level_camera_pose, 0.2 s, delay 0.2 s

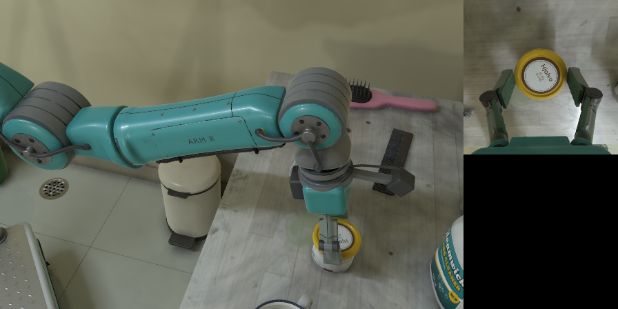R 154 560 384, 25 97 -7, -27 0 -96, 71. Camera 619, 0 72 70, 100 0 0
R538640346525597493473500404071

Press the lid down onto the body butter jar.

R538641346525597493473500404061
